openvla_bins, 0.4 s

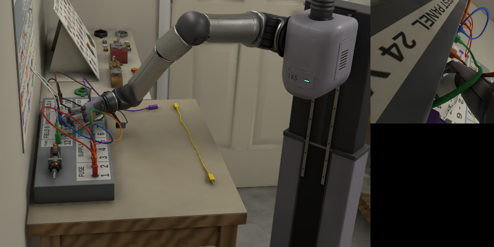R -336 -12 1736, -97 17 18, -13 28 -95, 23, tips 12 21 104, 20 57 105, 5 57 105, -9 34 55. Base. Camera 1700, 5 -90 -42

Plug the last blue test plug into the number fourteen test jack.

161 86 136 137 128 86 74 128 128 128 128 128 128 128 128 128 128 128 128 128 128 128
